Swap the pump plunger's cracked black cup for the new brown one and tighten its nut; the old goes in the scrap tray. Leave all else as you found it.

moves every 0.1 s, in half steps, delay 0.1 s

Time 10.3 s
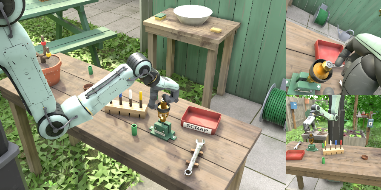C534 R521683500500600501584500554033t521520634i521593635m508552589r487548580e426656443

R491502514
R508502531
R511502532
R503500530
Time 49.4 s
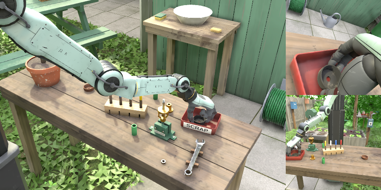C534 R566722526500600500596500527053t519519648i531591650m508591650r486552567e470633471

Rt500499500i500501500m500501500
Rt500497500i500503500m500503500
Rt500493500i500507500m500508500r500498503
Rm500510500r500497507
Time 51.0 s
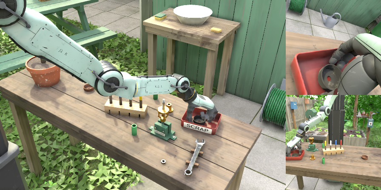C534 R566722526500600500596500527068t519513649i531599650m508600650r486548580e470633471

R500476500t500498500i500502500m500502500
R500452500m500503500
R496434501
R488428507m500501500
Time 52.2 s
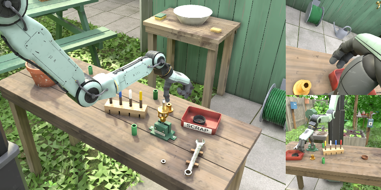C534 R538703547501600500591499542071t519511649i531601650m508602650r486548580e451644471

R414496565500486500500
R411498562500486500500
R410500560501486502500
R409502558501486502500
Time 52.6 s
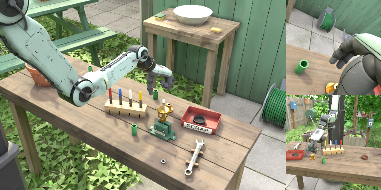C534 R519702562501600500586499551071t519511649i531601650m508602650r486548580e443645474

R408504557501486502500
R408506554501486502500
R406508551501486502500
R403510548501486502500
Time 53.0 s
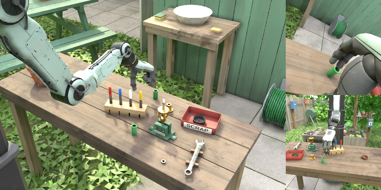C534 R498703574500600500580500560071t519511649i531601650m508602650r486548580e436646476

R404512545500486500500
R402514543500486500500
R402516539501486502500
R400518537500486503500
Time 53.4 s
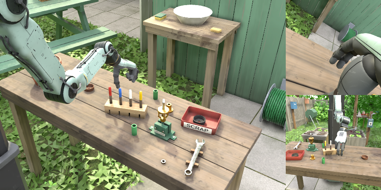C534 R473706585501600500572499569071t519511649i531601650m508602650r486548580e427647479

R400520537500486503500
R400518537500486500500
R402520536500486500500
R402518536501486502500
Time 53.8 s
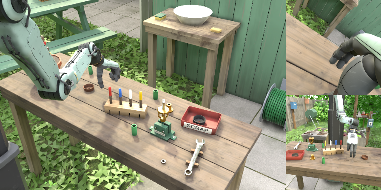C534 R453710592501600500565500576071t519511649i531601650m508602650r486548580e423646481

R404518535501488502500
R410518533501488502500
R431514524501490502500
R454508515501494502500
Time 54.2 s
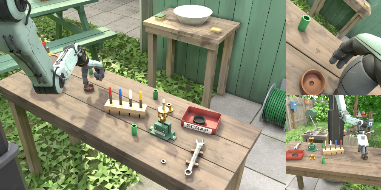C534 R433715600500600500558500582071t519511649i531601650m508602650r486548580e416644487

R479502508
hold
R502500499
hold
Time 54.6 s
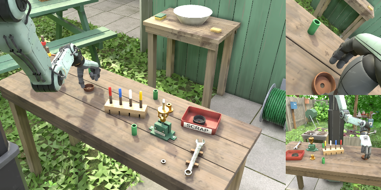C534 R429715601500600500557500582071t519511649i531601650m508602650r486548580e414643489

R499502498
R496516495500498500500
R496530491t500502500i500498500m500498500
R497534492t500505500i500495500m500495500
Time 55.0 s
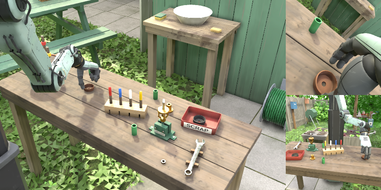C534 R428718600500600500556500583071t519511649i531601650m508602650r486548580e414643489

R498528497
R499516498t500505500i500495500m500495500
Rt500504500i500495500m500495500
Rt500504500i500495500m500495500
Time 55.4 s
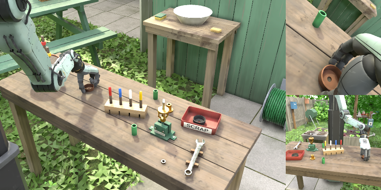C534 R428723600500600500556500583060t519516649i531595650m508596650r486548580e414643489

Rt500504500i500495500m500495500
Rt500504500i500495500m500495500
Rt500499500i500499500m500495500
Rt500502500i499499500m500499500
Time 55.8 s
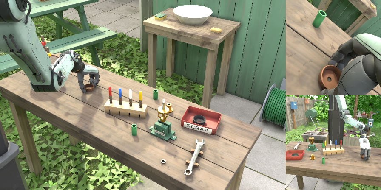C534 R428723600500600500556500583052t519519649i531590650m508590650r486548580e414643489

Rt500507499i499498499m500499499r500500498
Rt501510499i499496499m500499499r500500496
Rt501508499m500498499
Rt501508499i500495499m500496499r500500496
Rr500500497
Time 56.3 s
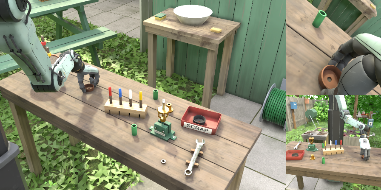C534 R428723600500600500556500583050t519521649i530590650m508590650r486548576e414643489

Ri500495500r500500497
Rt500507499r500501497
R500496500
R502478499r500501497
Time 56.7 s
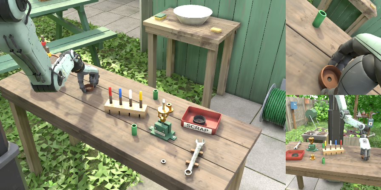C534 R428723600500600500556500583049t520521648i531589650m508590649r486549572e414643489

R506458495
R525444486r500501497
R545438474
R563442460
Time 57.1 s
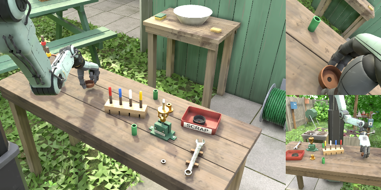C534 R432713597500600500556500583049t519521648i531589650m508589649r486550569e416646483

R575448454r500501499
R583452450
R583452450
R582452449
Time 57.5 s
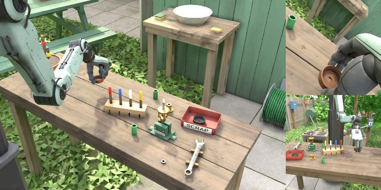C534 R446702588500600501556500583049t519521648i531589650m508589649r486551567e420649475

R582452449
R582452446
R580456443
R578458441
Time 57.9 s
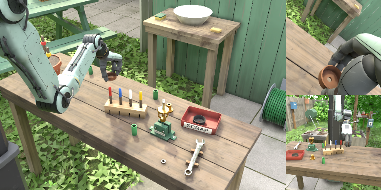C534 R464691577500600501556500583049t519521648i531589650m508589649r486551567e424651469

R577460440
R576464435
R574466432
R573466428
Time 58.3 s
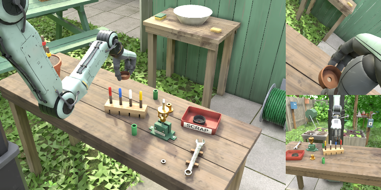C534 R483682561500600501556500583049t519521648i531589650m508589649r486551567e430652462

R572468426
R571472424497500500500
R568476421
R566478421t502507500m500497500
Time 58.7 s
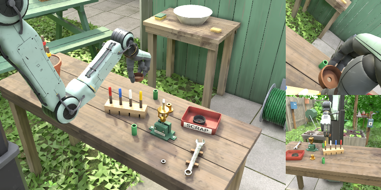C534 R497675546500600500555500583049t519521648i531589650m508589649r486551567e433653459

R564480419
R565480416
R565478416
R563480420
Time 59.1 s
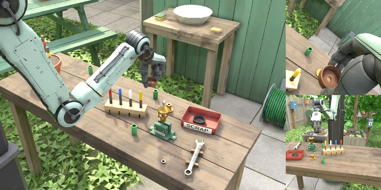C534 R514670525500600500555500583049t520521649i531589650m508589650r486551567e439652454

R558482427
R544486442
R530492463
R514496482
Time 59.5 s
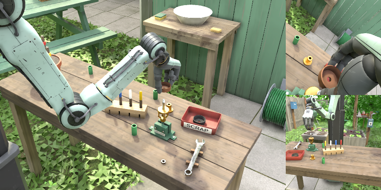C534 R524667512500600500555500583049t520521649i531589650m508589650r486551567e444651451

hold
hold
R492518499499502498500t500507499
R484538495
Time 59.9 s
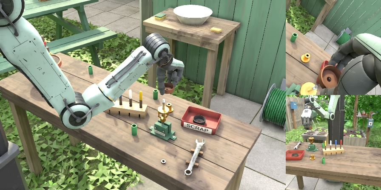C534 R526666509500600500556500583049t520521649i531589650m508589650r486551567e445651451

R484546495
R490542497
R496532498
R500520500
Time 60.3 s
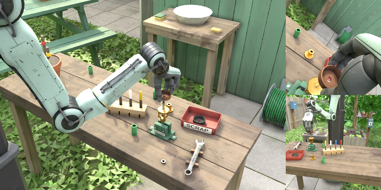C534 R523675508500600499556500583049t520521649i531589650m508589650r486551567e439653449

R500508500
hold
hold
hold
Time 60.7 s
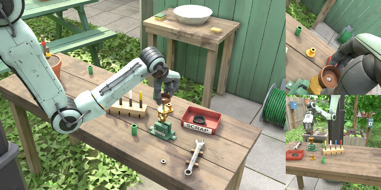C534 R523678508500600499556500583049t520521649i531589650m508589650r486551567e438653448

R500514500
R500530500
R500540500
R500540500
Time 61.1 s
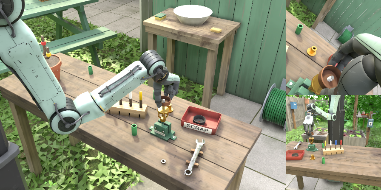C534 R523682508500600499556500583049t520521649i531589650m508589650r486551567e437654447

R500534500
R500524500t500506499i500497499m500498499
R500512500t500502500i500499500m500499500
Rt500501500i499500500m500499500
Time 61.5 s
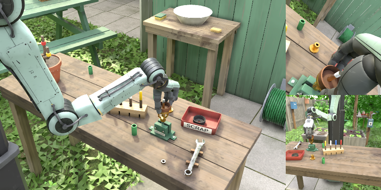C534 R523689508500600499556500583050t520520649i531589650m508590650r486551567e435654447

Rt501500500i500501500m500501500
Rt501500500
Ri500501500m500501500
Rt500498500i500503500m500503500
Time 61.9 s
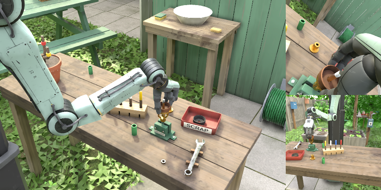C534 R523689508500600499556500583053t520519649i531591650m508591650r486551567e435654447

Rt499494500i500508500m500508500r500499503
Rt499490500i500510500m500510500r500497507
Rt499493500r500498509
Rt500497500
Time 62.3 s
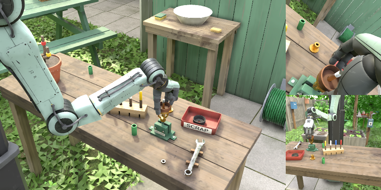C534 R523689508500600499556500583069t519511649i531600650m508600650r487549572e435654446

Rr500500505
hold
Rr500500502
Rr500500501
hold
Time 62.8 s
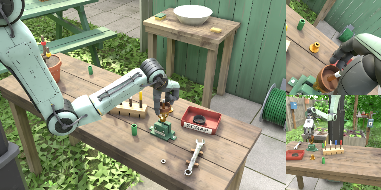C534 R523689508500600499556500583072t520510649i531601650m508602650r486549579e435654446

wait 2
R500478500t500503500i500497500m500496500
R500454500t500506500i500493500m500493500
R498430501t500509500i500490500m500490500
R498416507t500511500i500489500m500489500
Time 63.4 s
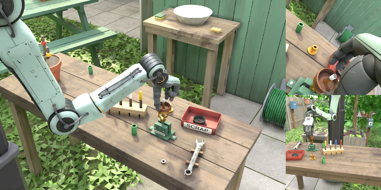C534 R523682508500600500556500583063t520514649i531597650m508597650r486549579e436654447

R491430524t500510500i500495500m500495500
R486456545t500503500i500495500m500495500
R485486564t500503500i500496500m500497500
R490512573t500500499i500499500m500499500
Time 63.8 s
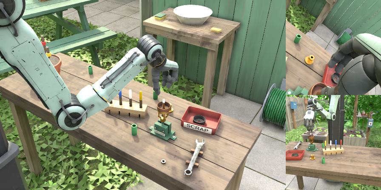C534 R521669516501600499556500583045t520523649i531588650m508588650r486549579e441652451

R504544569t500506499i500497499m500497499r500500499
R518570561t500502500i500499500m500499500r500500501
R528582557t500502500i500498500m500498500r500499500
R529586556t500499500i500501500m500501500r500500501
